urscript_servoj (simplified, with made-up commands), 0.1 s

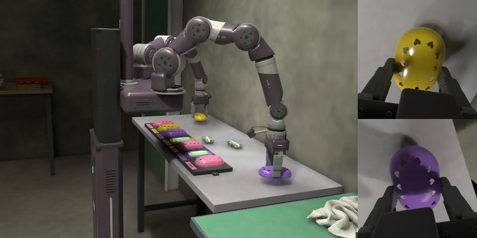R joints 33 45 39 77 1 20 -17, 397 -408 54, 0 0 -100, -30 -96 0, 73. L joints 35 73 4 65 0 37 56, 477 480 52, 0 0 -100, 100 0 0, 73. Torso joints 801. Base. Camera -335 -1418 520, 33 92 -23, 94 -33 3
right: servoj([0.5817, 0.7788, 0.6770, 1.3372, 0.0105, 0.3422, -0.2912])
right: rq_move(58)
left: servoj([0.6094, 1.2754, 0.0758, 1.1360, -0.0064, 0.6523, 0.9700])
left: rq_move(57)
set_torso([0.801])
set_base([0.000, 0.000, 0.0000])

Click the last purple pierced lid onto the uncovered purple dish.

right: servoj([0.5410, 0.6532, 0.7284, 1.4627, 0.0074, 0.2922, -0.2826])
right: rq_move(67)
left: servoj([0.5839, 1.1266, 0.1403, 1.3130, -0.0090, 0.5607, 0.8673])
left: rq_move(66)
set_base([0.000, 0.000, -0.0002])
